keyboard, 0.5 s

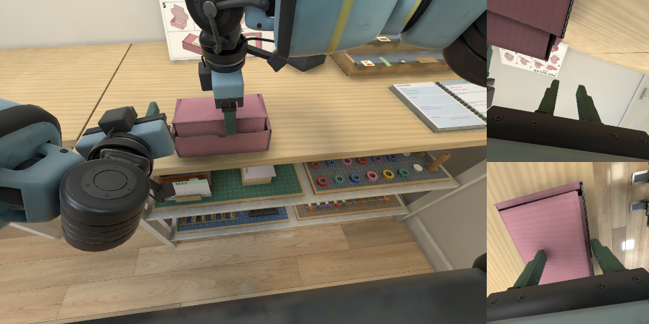R -31 266 327, -2 99 13, 12 14 -98, 76. L -184 221 279, -21 20 96, -97 7 -23, 30. Base. Camera 1160, 0 80 60, 100 0 0

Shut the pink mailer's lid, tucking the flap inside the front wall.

R> r25 w1
